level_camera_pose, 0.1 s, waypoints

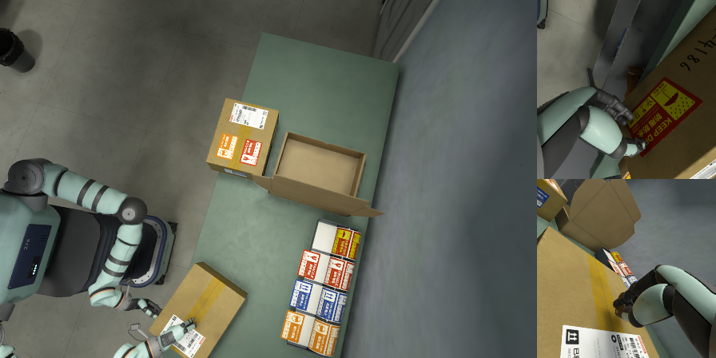R -255 1117 -240, 41 89 18, 82 -45 36, 0, tips 11 36 103, 18 42 105, 3 41 105. L -392 1205 -236, 84 0 -55, 0 -100 0, 30, tips 12 -18 104, 17 -60 105, 4 -61 105. Base. Camera 1270, -1 98 20, 100 1 0
R436779190541589518582455536000t500500500i500500500m500500500 L402801191584500445500400500030t500500500i500500500m500500500 B500500500

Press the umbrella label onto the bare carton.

Rt501501500i499498499m501498499 L400801191584500446500400500030i501499500
